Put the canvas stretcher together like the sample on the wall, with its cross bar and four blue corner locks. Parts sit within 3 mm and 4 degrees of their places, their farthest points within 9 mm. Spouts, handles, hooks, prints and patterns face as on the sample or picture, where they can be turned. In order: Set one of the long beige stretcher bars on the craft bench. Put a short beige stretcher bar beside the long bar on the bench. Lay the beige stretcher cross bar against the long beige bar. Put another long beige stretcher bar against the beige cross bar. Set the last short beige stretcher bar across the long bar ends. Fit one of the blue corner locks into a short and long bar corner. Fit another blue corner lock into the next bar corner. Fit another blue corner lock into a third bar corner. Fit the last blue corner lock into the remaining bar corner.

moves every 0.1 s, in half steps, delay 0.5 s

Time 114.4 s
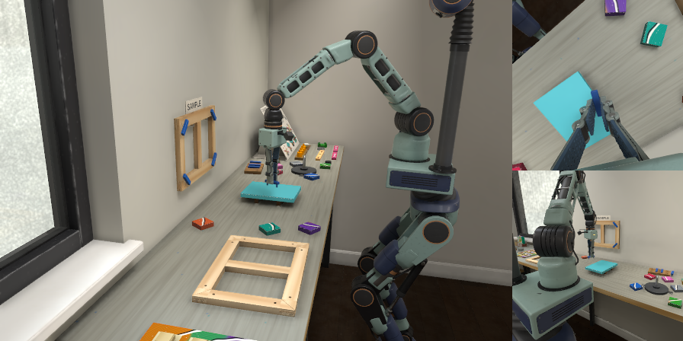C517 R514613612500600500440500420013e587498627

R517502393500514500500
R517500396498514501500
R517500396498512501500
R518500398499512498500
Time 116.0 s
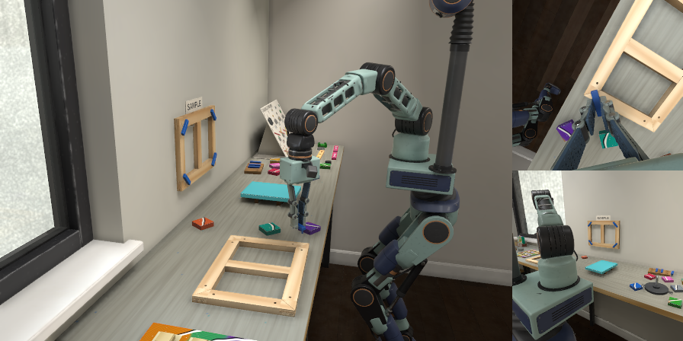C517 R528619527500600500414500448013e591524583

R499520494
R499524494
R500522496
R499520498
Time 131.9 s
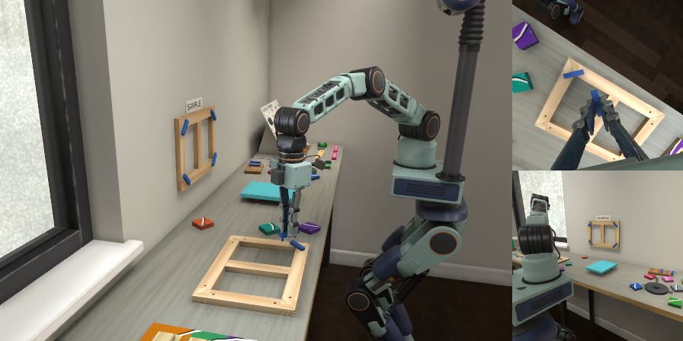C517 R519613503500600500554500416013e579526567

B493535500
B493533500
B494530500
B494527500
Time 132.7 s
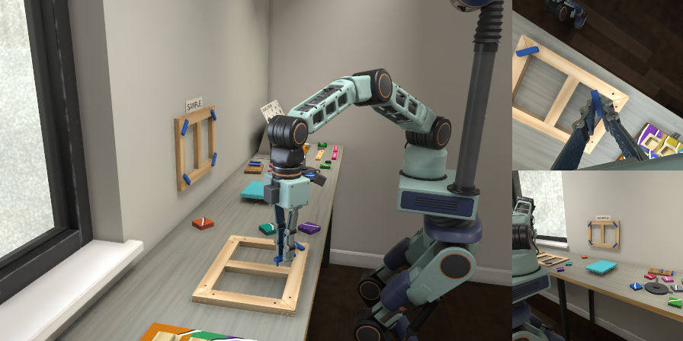C517 R514614472500600500554500416013e574526535

B498507500
hold
hold
hold
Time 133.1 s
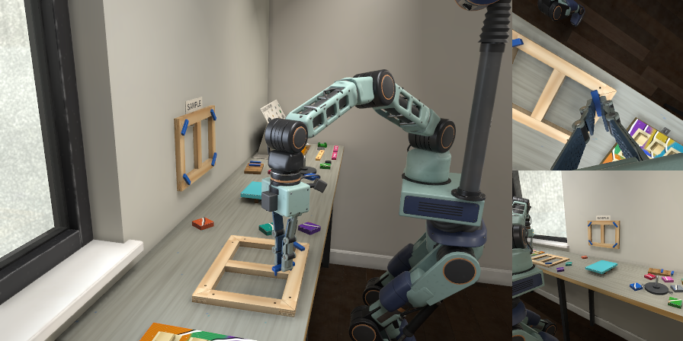C517 R512614462500600500554500416013e572526524

hold
R500502500
R500512500
R500526500
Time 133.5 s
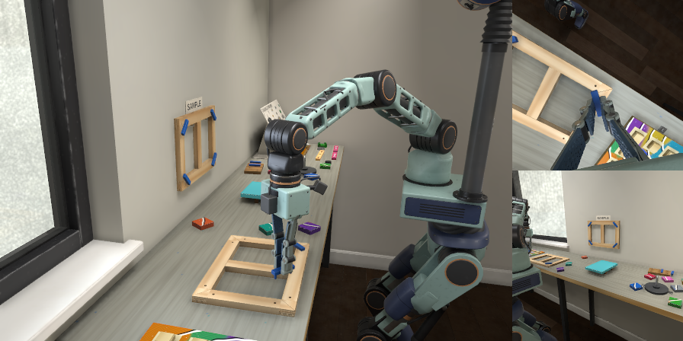C517 R512614459500600500554500416013e572527521

R502540499500502500500
R502548499
R502544499
R503536501
R501528502
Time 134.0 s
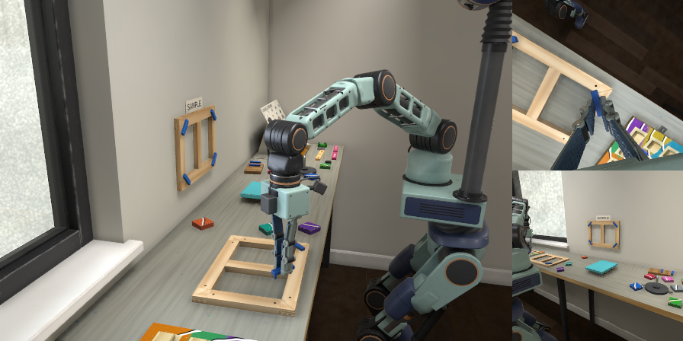C517 R512614460500600500554500416013e572527521

R500522500
R499520498
R500520500
R500520500
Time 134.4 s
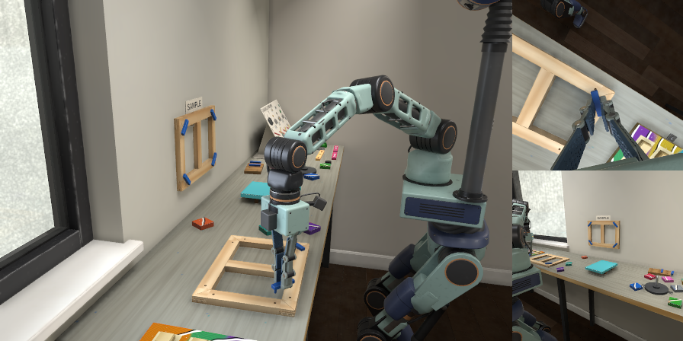C517 R512625459500600500553500415013e570530520

R501522502
R501520502
hold
hold
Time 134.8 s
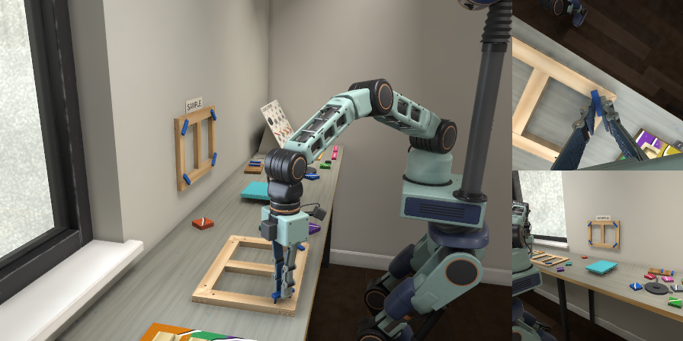C517 R513629459500600500553500415013e570532520

hold
R501524502
R501534502
R501532502
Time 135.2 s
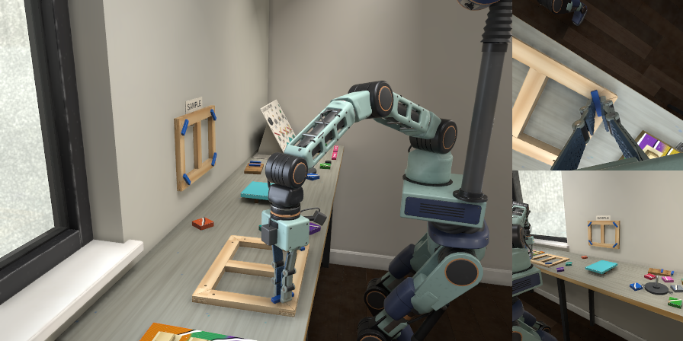C517 R512631459499600500553500415013e570533519

hold
hold
R503540501506502503500
R503546501510502506500
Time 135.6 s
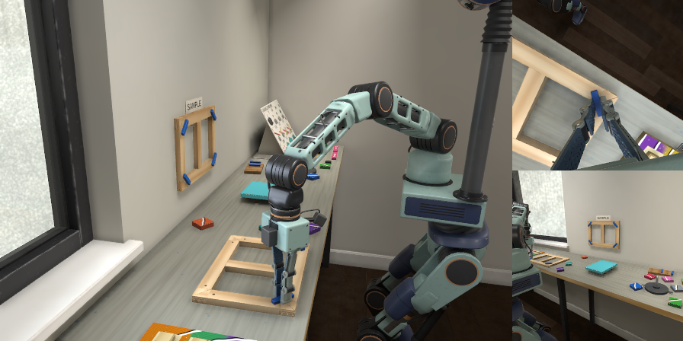C517 R512632459499600500553500415013e570534519

R501548502499500498500
R500548504487500489500
R501548502498500497500
R503548498513502506500
R503546501505500501500
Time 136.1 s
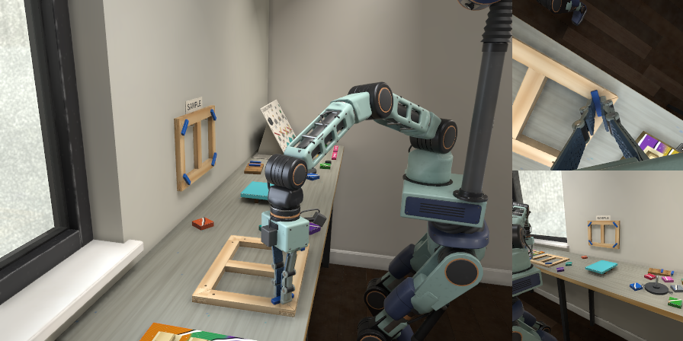C517 R512632459499600500553501415013e570534518

R500546504488500491500
R499546503492500493500
R503546501504500500500
R503546501506500503500
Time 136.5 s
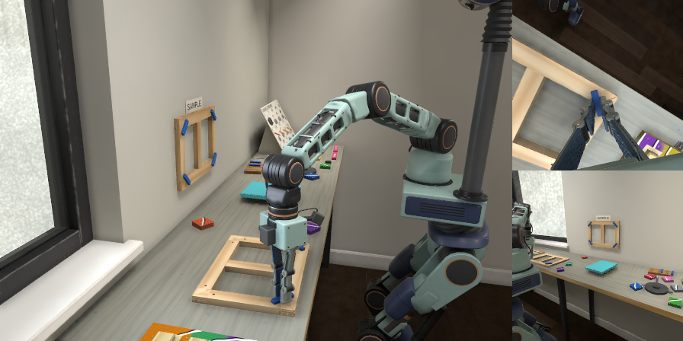C517 R512632459500600498553498415013e569534520

R503546501
hold
hold
R500518500
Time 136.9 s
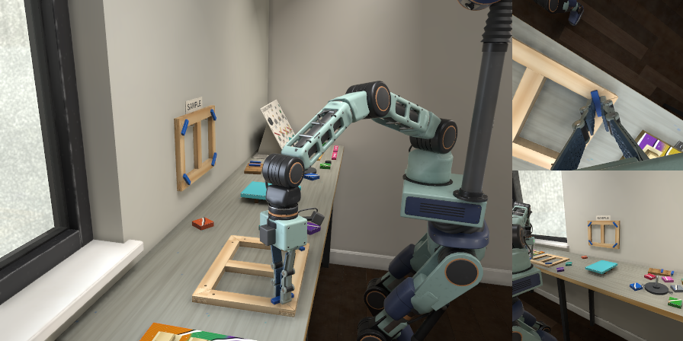C517 R512632459501600497553497415013e568534520

R500496500
R500490500
hold
hold
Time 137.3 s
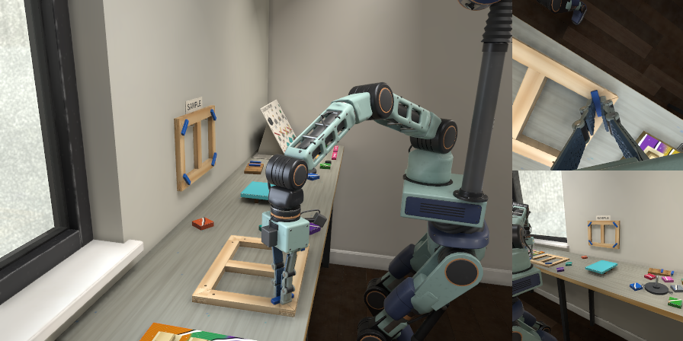C517 R512632459499600500553500415013e569534519

hold
R500510500
R500516500502500499511
R500508500
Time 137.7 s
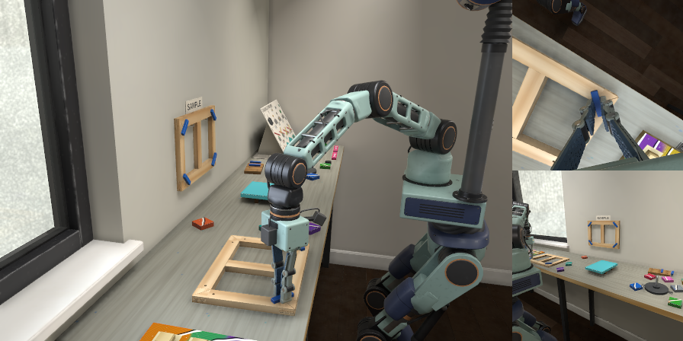C517 R512631459500600500553500415013e570533520

R500496500
R499486503
R499472503
R500448507
R497432518500502500500
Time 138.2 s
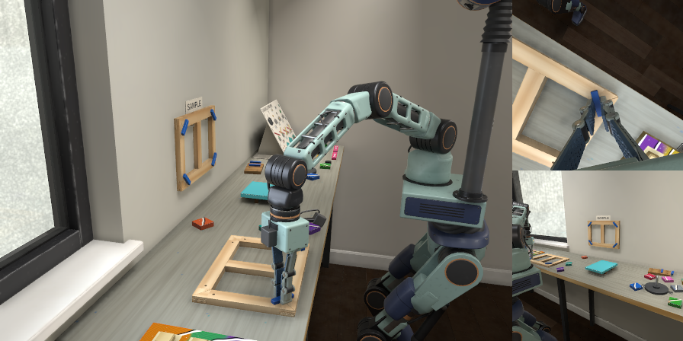C517 R512632459500600500553500415014e570534519

R489440550498506501500
R484468585499510498500
R480488601499510498500
R481496603500510500500
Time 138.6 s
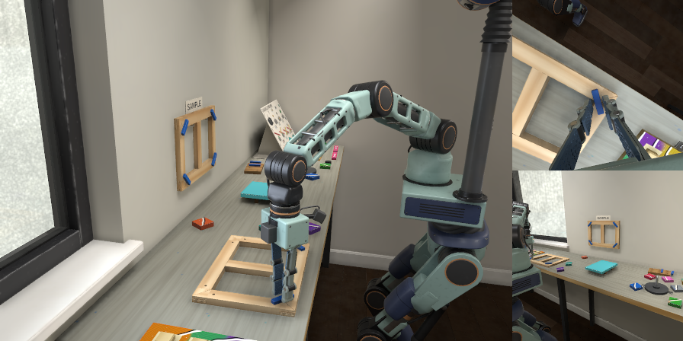C517 R512629459500600500553500415024e570532519

R482500602502510499500
R479500604502512499500
R479500604502512499500
R481500603500510500500
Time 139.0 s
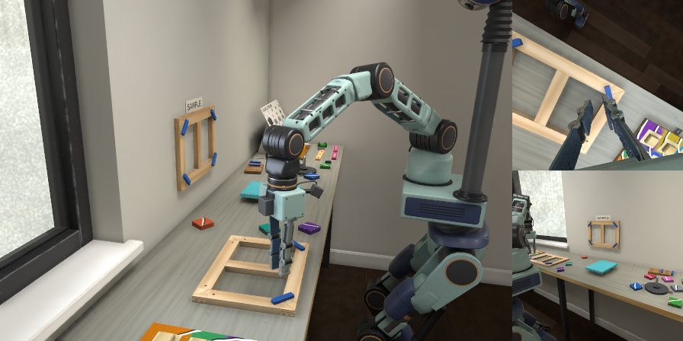C517 R510618470500600500549500413024e571521527

R481500603500510500500
R480500601502510499500
R479500604502512499500
R479502604500512500500
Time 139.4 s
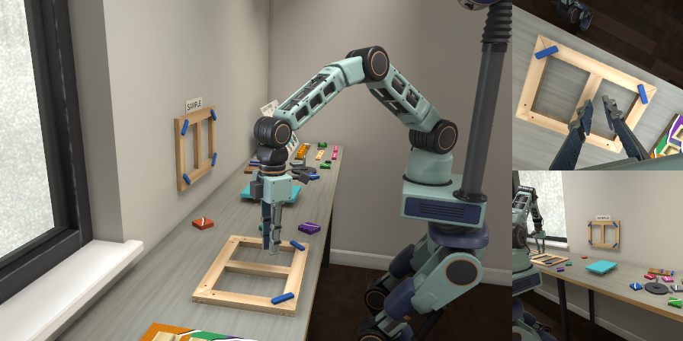C517 R506617493500600500542500409024e571511540

R481500603500510500500
R481500603502510499500
R481500603502510499500
R478500602500512500500
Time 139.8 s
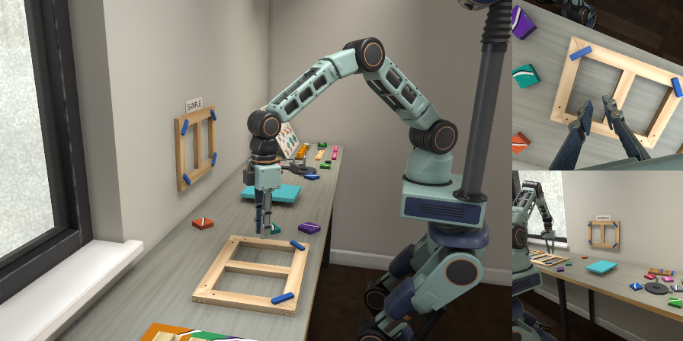C517 R502617515500600500535500406024e571506551

R479500604501512502500
R480502606501510502500
R481500603500510500500
R479500604500512500500
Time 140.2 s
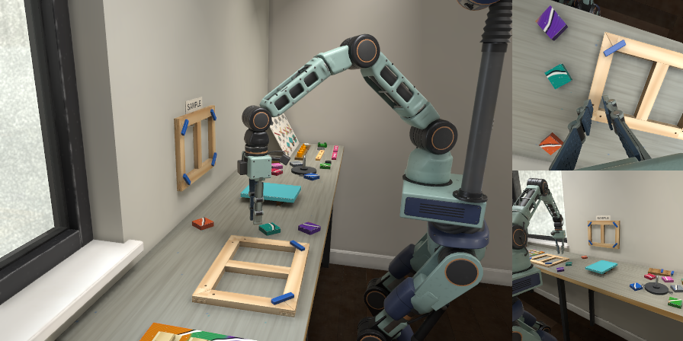C517 R498617538500600500527500404024e570504561

R481502603502512499500
R482500605502510499500
R481500603500510500500
R479500604501510502500
